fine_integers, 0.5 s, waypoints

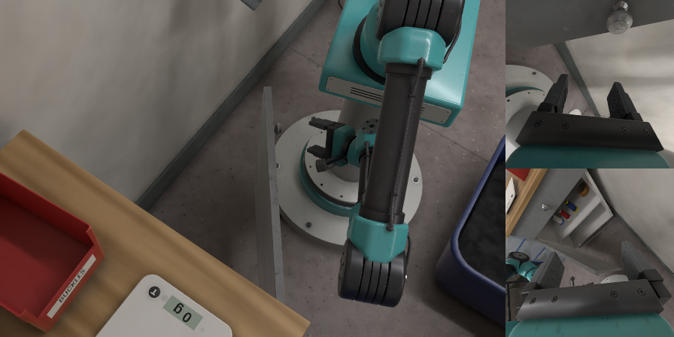R 368 140 862, 30 77 -56, 71 -58 -40, 94. L 130 190 504, 85 -33 -41, 20 -53 82, 65. Camera 105 949 1653, 11 -47 -88, -95 -31 4
36818,14042,86169,-21529,-7680,-7986,9400,12995,19006,50436,20044,8013,10167,6517

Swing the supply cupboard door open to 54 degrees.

done
